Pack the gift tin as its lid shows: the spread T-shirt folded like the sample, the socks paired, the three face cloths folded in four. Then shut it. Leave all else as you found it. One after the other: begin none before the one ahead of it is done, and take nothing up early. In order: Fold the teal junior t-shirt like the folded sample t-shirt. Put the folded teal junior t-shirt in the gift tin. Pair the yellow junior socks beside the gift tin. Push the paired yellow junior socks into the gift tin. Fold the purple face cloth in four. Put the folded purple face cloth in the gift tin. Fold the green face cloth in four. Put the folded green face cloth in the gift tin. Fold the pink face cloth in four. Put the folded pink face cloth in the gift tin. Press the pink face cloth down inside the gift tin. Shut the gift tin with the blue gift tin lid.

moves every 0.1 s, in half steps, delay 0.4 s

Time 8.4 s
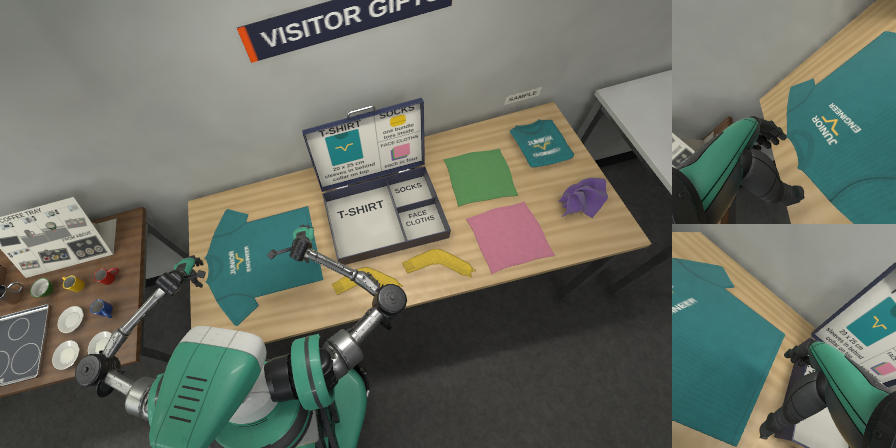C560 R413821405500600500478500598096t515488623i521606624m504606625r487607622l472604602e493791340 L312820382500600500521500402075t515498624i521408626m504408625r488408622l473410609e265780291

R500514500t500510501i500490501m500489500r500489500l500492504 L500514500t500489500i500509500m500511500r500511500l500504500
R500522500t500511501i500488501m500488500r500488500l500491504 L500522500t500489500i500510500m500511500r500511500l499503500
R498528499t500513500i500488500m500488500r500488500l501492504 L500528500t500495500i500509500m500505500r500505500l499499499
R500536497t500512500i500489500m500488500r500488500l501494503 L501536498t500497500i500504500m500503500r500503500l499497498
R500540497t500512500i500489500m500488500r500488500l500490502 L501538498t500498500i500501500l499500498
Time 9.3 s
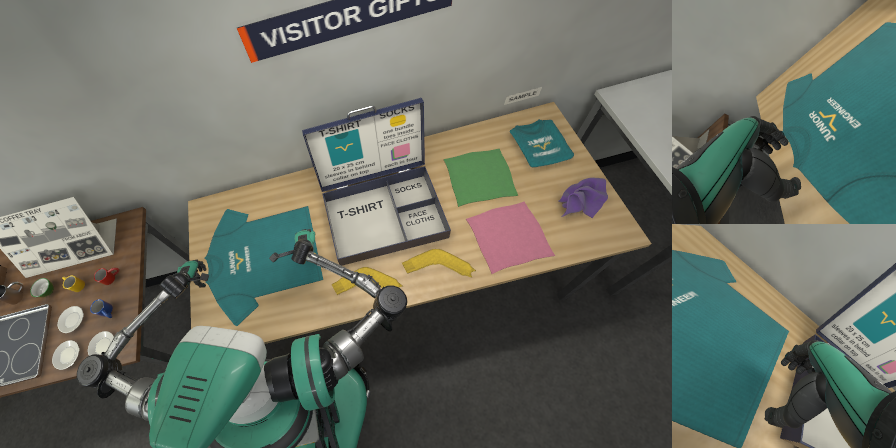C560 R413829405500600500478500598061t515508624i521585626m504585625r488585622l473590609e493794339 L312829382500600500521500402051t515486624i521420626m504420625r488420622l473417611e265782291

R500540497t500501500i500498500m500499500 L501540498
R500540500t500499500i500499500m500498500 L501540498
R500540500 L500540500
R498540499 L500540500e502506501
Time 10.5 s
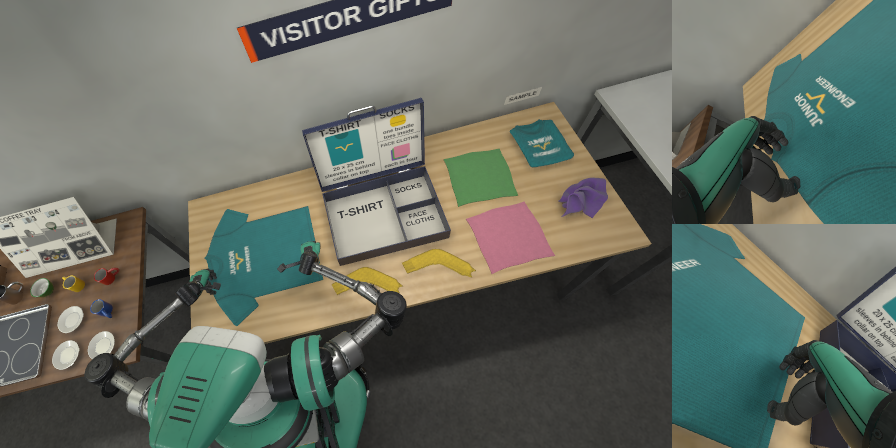C560 R413852405500600500478500598050t515514624i521579626m504579625r488580622l472582609e493801336 L312851382500600500522500402050t515486624i521420625m504421625r488420622l472418609e266789291

R500504500 L501506498
R501510498 L501512498
R501516498 L501516498
R501516498 L500514500
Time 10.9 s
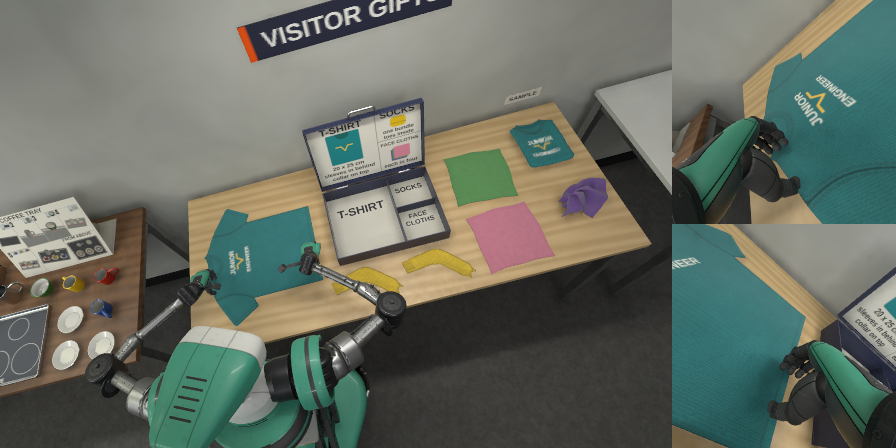C560 R413852405500600500478500598050t515514624i521579626m504579625r488580622l472582609e493801336 L311852382500600500522500402050t515486624i521420625m504421625r488420622l472418609e266789291

R500514500 L500514500
R500512500 L500512500
L501508498
R501502498
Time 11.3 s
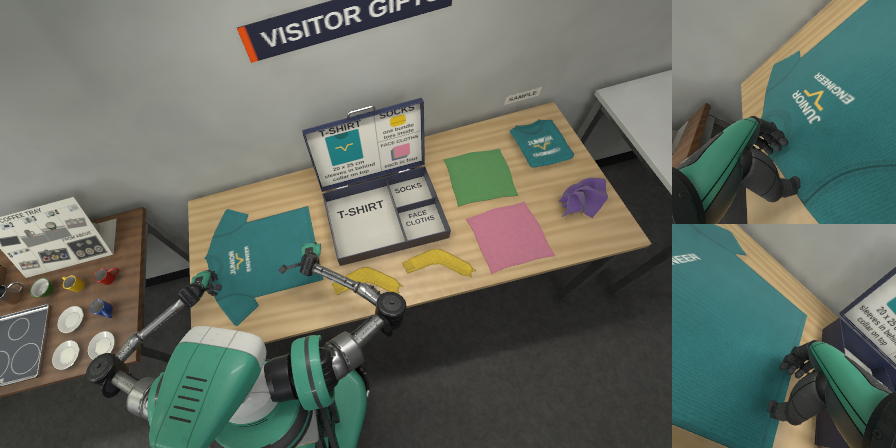C560 R413855404500600500478500598050t515514624i521579626m504579625r488580622l472582609e493802336 L312855382500600500522500402050t515486624i521420625m504421625r488420622l472418609e266790291

hold
hold
R500502500 L500502500
R500504500 L500504500
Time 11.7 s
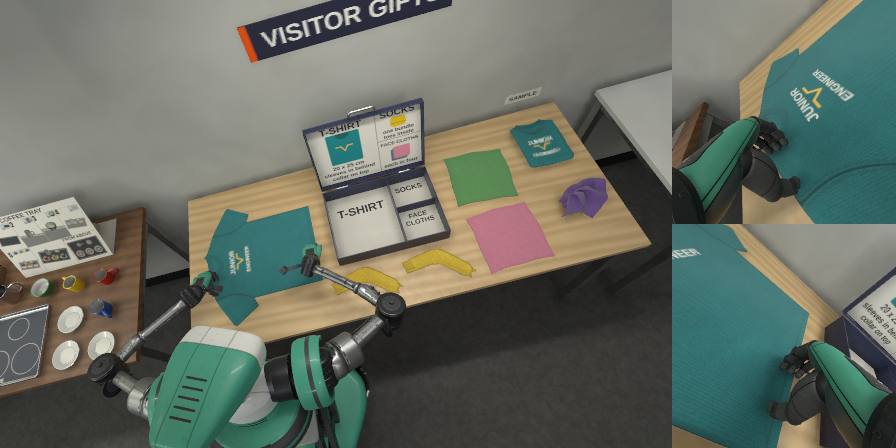C560 R413857404500600500478500598050t515514624i521579626m504579625r488580622l472582609e493802336 L312856382500600500522500402050t515486624i521420625m504421625r488420622l472418609e266791291

R500504500 L498504499
hold
L500500500
hold
hold
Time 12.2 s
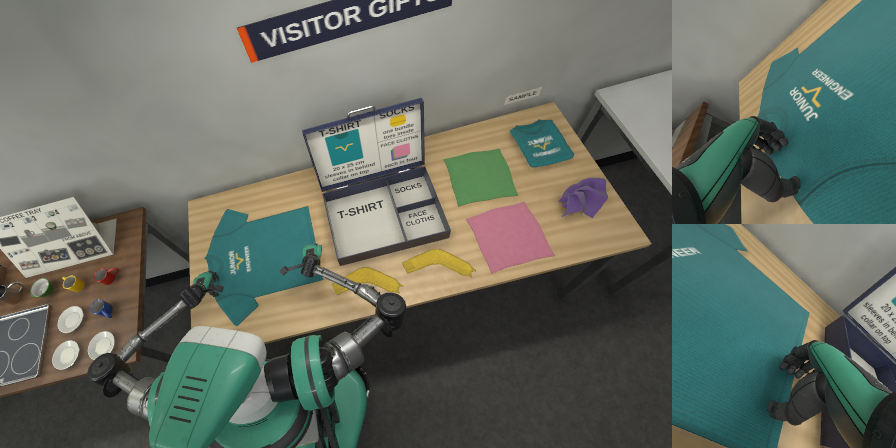C560 R413857404500600500478500598050t515514624i521579626m504579625r488580622l472582609e493803335 L312857382500600500522500402050t515486624i521420625m504421625r488420622l472418609e266791291

R500502500 L500502500
R500504500
L500502500
Ri500501500
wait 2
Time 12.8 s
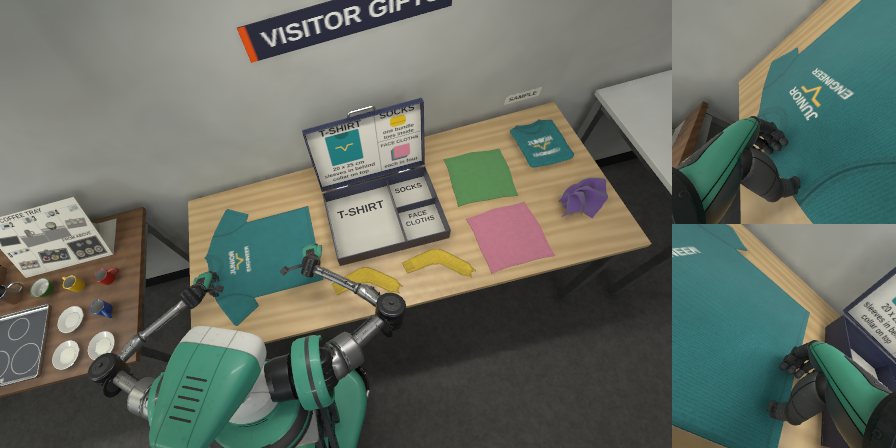C560 R413858405500600500478500598050t515514624i521579626m504579625r488580622l472582609e493803335 L312858382500600500522500402050t515486624i521420625m504421625r488420622l472418609e266791291

R500504500 L500502500
R500506500m500501500 L500504500
Rt500501500 L500504500
Lm500499500
R500506500
hold
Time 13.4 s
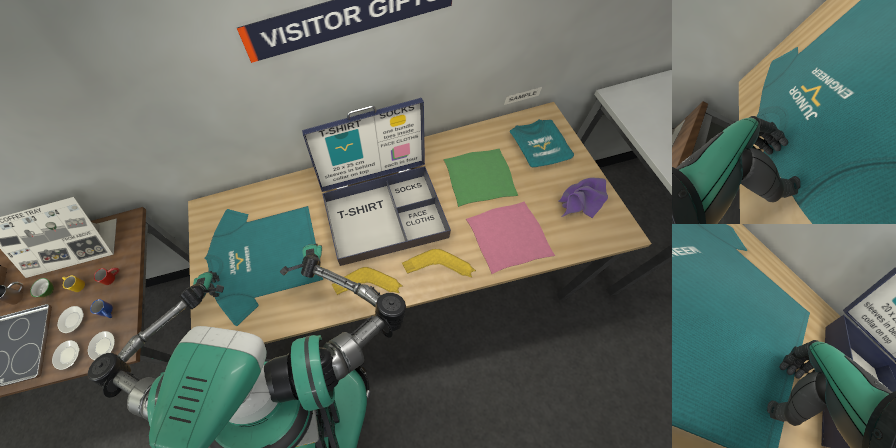C560 R413858405500600500478500598050t515514624i521579626m504579625r488580622l472582609e492803335 L312858382500600500522500402050t515486624i521421625m504421625r488420622l472418609e266791292

Rt500503500i500497500m500498500r500497500l500496500 Lt500497500i500503500m500502500r500503500l500503500
Rt500505500i500495500m500495500r500495500l500494500 Lt500495500i500505500m500504500r500505500l500505500
R500504500i500495500r500495500l500494500 Lm500505500r500505500l500505500
Rt500505500i500495500m500495500r500495500l500494500 Lt500496500i500505500m500504500r500505500l500505500
Rt500505500i500494500m500495500r500495500l500494500 Lt500496500i500505500m500504500r500505500l500505500
Ri500494500m500495500r500495500l500494500 Lt500496500i500505500m500504500r500505500l500505500
Rt500505500i500494500m500495500r500495500l500495500 Lt500496500i500505500m500504500r500505500l500505500
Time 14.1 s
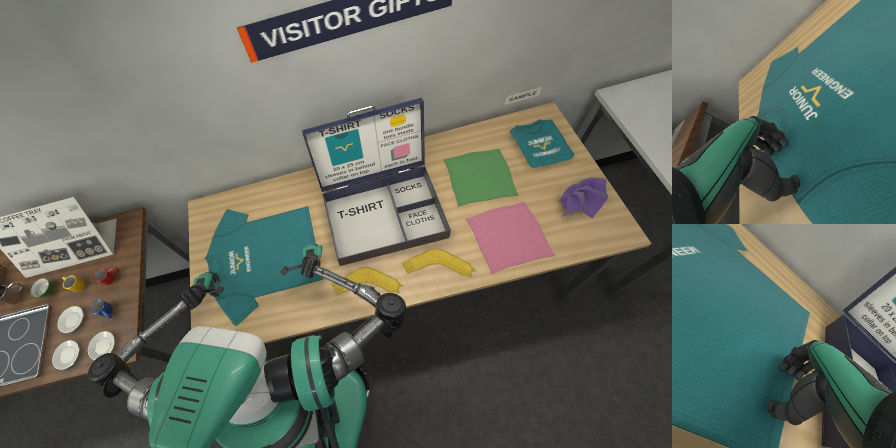C560 R413858404500600500478500598044t515516624i521576626m504576625r488576622l472577609e492803335 L312858382500600500522500402043t515483624i521424625m504424625r488424622l472423609e266791292

Rt500505500i500494500m500495500r500495500l500495500 Lt500496500i500505500m500504500r500505500l500505500
Rt500506500i500494500m500495500r500495500l500495500 Lt500496500i500505500m500504500r500505500l500505500
Rt500506499i500493499m500495500r500495500l500495500 Lt500496500i500505500m500504500r500505500l500505500
Rt500506499i500493499m500495500r500495500l501495500 Lt500495500i500506500m500504500r500505500l500505500
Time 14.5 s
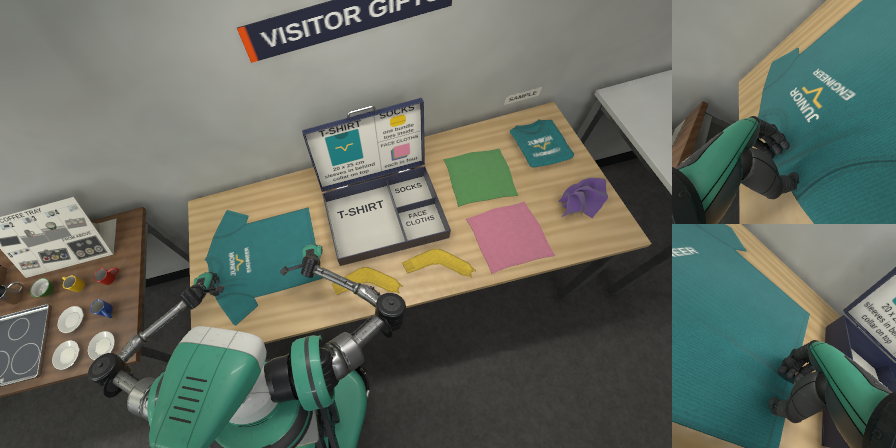C560 R413858404500600500478500598035t515520625i521569626m504570625r488570622l472569609e492803335 L312858382500600500522500402035t515479624i521429625m504429625r488431622l472429609e266791292

Rt500506500i500494500m500495500r500495500l501495500 Lt499495500i500506500m500504501r500505500l500505500
Ri500495500m500496500r500495500l500495500 Lt499495500i500506500m500504501r500505500l500505500
Rt500504500i500495500m500496500r500495500l500496500 Lt499495500i500506500m500505500r500505500l501505500
Rt500506500i500494500m500495500r500495500l500495500 Lt500495500i500507500m500506500r500505500l501505500
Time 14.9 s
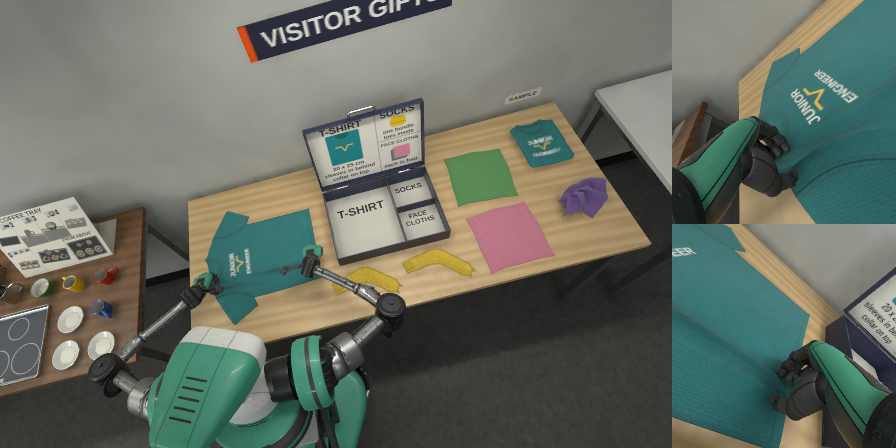C560 R413858404500600500478500598022t515526624i521562625m504563625r488563622l472563609e492803335 L312858382500600500522500402026t516475624i521434626m504434625r488437622l472435609e266791292

Rt500506500i500494500r500495500l500495500 Lt500495500i500507500m500505500r500505500l500505500
Rt500506500i500493499m500495500r500494500l500495500 Lt500495500i500508499m500505500r500505500l500505500
Rt500507500i500493499m500495500r500494500l500495500 Lt500495500i500508499m500505500r500505500l500505500
Rt500508499i500493498m500495500r500494500l500495500 Lt500494500i500507499m500505500r500506500l500505500
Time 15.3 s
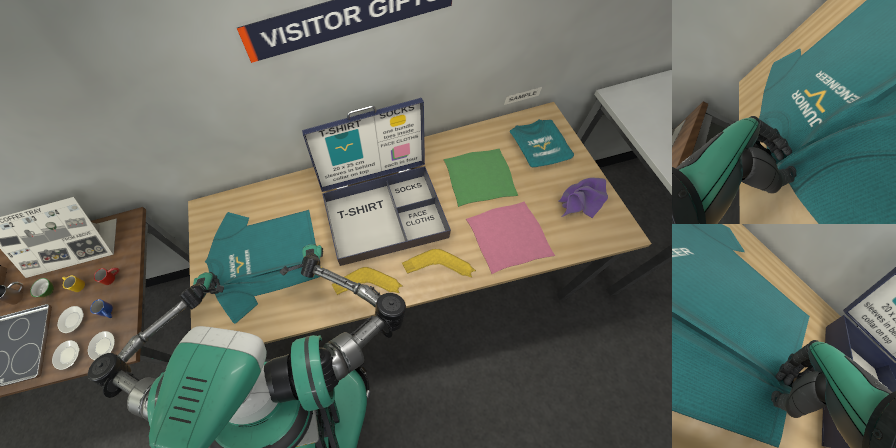C560 R413858404500600500478500598013t515530625i521557626m504558625r488557622l472557609e492803335 L312858382500600501522501402014t515469625i521441626m504440625r488443622l473442609e266791292

Rt500503499m500495500r500495500 Lt500493500i500507499m500505500r500505500l500505500
Ri500497499m500494500 Lt500492499m500506499
Rt500511498i499496499m500498499 Lt499497499i499503499m500506499
Rt502523493i499490496m500497497 Lt500488496i499506498m500503498
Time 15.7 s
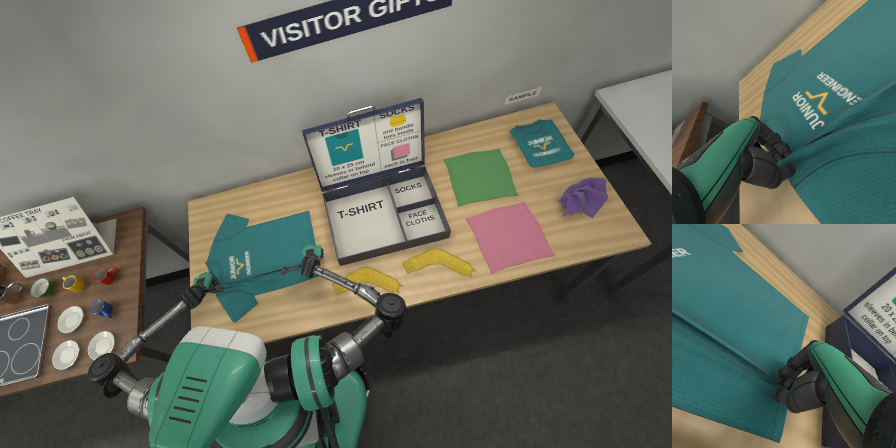C560 R413857404499600500478500598004t515533626i521552626m504553626r488550622l472551609e492803335 L312858382500600501522500402003t515465625i521448626m504446626r488450622l472448609e266791292

Rt503534486i498483492m501494495 Lt501476491i498513495m500505496
Rt504536483i498481491m501491495 Lt503465485i498518492m501508495
Lt504463483i498520491m501509495
hold
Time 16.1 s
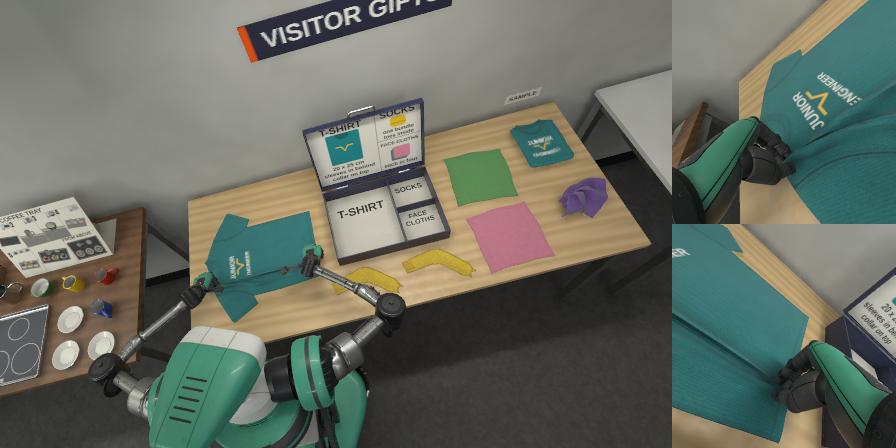C560 R413857404500600500478500598002t515534626i521552626m504551626r488547622l472549609e492803335 L312858382500600500522500402001t515465626i521448626m504449626r488453622l472451609e266791292

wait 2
R502500501 L499498502i499520491
R502492504 L497490503
R501480508 L495478506
R499470510 L495468509
R498466512t504534484e497486510 L497464510
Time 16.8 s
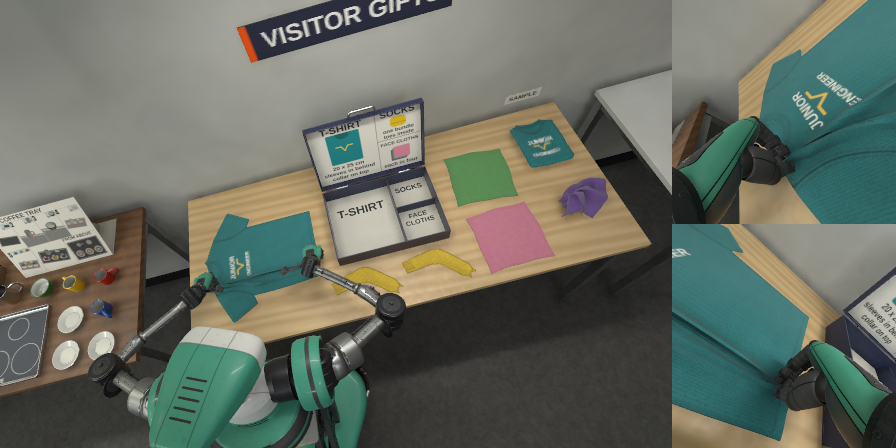C560 R413858404499600500478500598001t515536625i521552626m504551626r487547622l472549609e492803335 L312858382500600500522500402000t515463625i520448626m504448625r487452622l472451609e266791292

R498464514e495486512 L496464515
R497464519e491488514 L495464519
R495466522 L495466522
R494466526 L494466526
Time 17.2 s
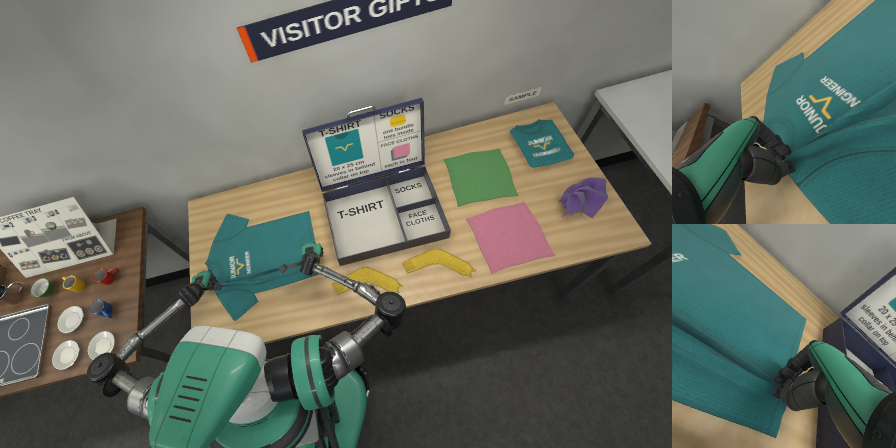C560 R413853406500600500478500598001t515536625i521552626m504551626r487547622l472549609e492801337 L311853384500600500522500402000t516463626i522448626m504448625r487452622l472451609e266789292

R495468527 L494468526
R495472527 L494470526
R496476523 L494478523
R496482517 L495484519
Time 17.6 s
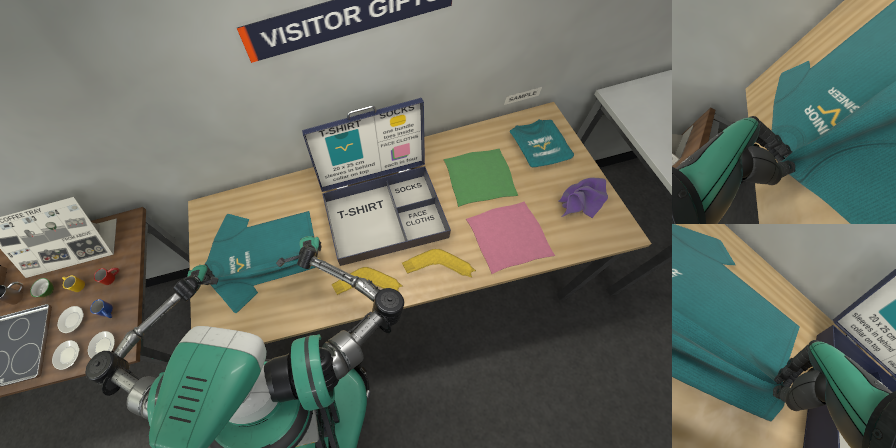C560 R412846410500600500478500598001t515536625i521552626m504551626r487547622l472549609e490799340 L310846388500600500522500402000t516463626i522448626m504448625r487452622l472451609e267787294

R497488513 L497488513
hold
L499498502
hold
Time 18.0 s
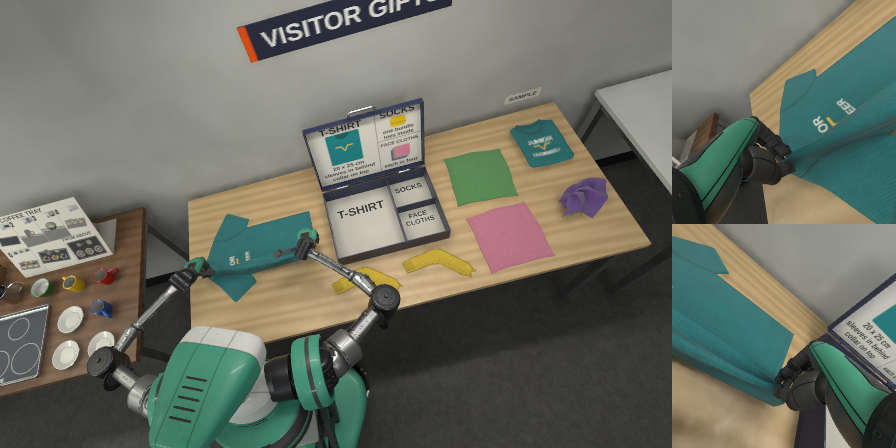C560 R411840416500600500478500598001t515536625i521552626m504551626r487547622l472549609e487798343 L309840393500600500522500402000t516463626i522448626m504448625r487452622l472451609e268786297

hold
hold
hold
R501494506 L499494504
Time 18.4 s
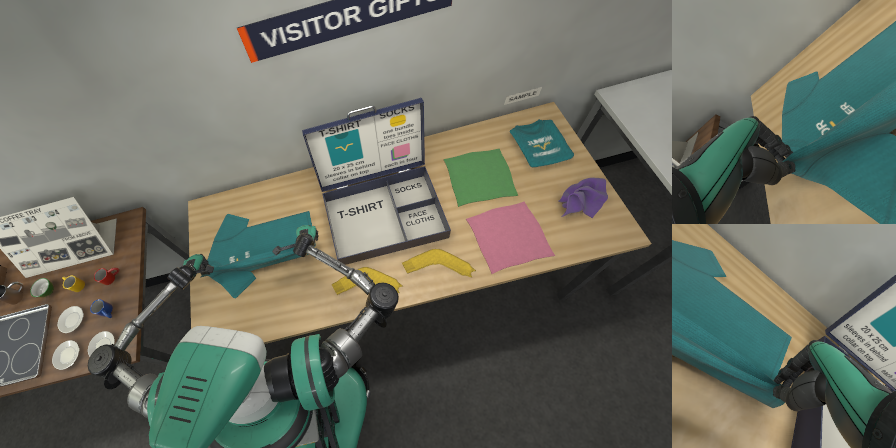C560 R411839417500600500478500598001t515536625i521552626m504551626r487547622l472549609e487798343 L308839394500600500522500402000t516463626i522448626m504448625r487452622l472451609e268786298

R497486513 L498488512
R495478522 L496480520
R494476526 L494476526
R493470530 L493470530
R493468533 L492466535
R493466536 L492466538
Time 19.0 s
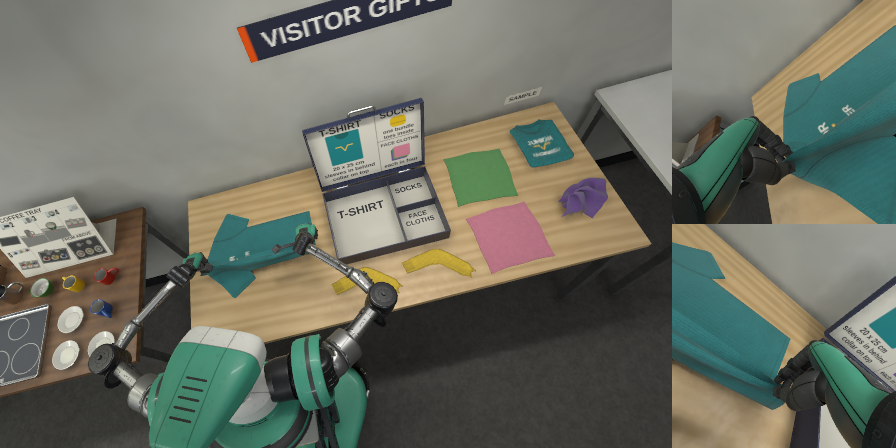C560 R410837419500600500478500598001t515536625i521552626m504551626r487547622l472549609e485798345 L308837397500600500522500402000t516463626i522448626m504448625r487452622l472451609e269785300

R493466536 L492466538
R492466538 L493466536
R492468538 L492468535
R492468538 L491468536
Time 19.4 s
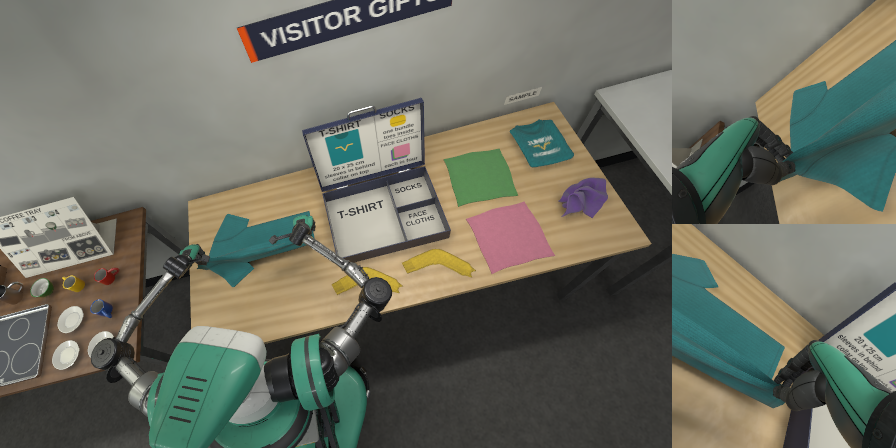C560 R409831426500600500478500598001t515536625i521552626m504551626r487547622l472549609e480796349 L306831404500600500522500402000t516463626i522448626m504448625r487452622l472451609e271784305

R492468538 L492468538
R491470536 L492468538
R492470538502500501500 L492468538
R492468538e469476518 L489470538
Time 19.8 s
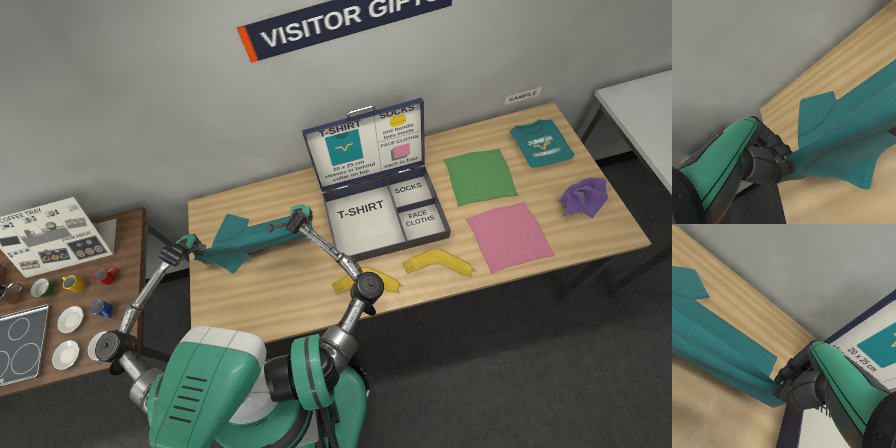C560 R407824435500600500478500598001t515536625i521552626m504551626r487547622l472549609e474794353 L304824412500600500522500402000t516463626i522448626m504448625r487452622l472451609e275781310

R493470536 L491470536
R493474533 L492474532
R494478526500500500500 L493478528
R496482520 L495484522
